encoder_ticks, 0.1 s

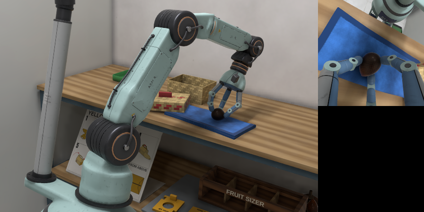R joints 17 19 79 3 99 -102, 406 -117 39, -47 14 -87, 14 99 8, 42, tips 0 -29 146, 26 15 146, -24 15 146. Torso joints 57. Base. Camera -813 -689 536, 78 53 -34, 57 -82 4
2246,2262,2944,2083,3174,892,42,0,-29,146,26,15,146,-24,15,146,57,0,0,2048

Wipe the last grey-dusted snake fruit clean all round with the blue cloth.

2212,2220,2995,2006,3105,940,28,0,-19,143,12,7,141,-11,6,141,57,0,0,2048
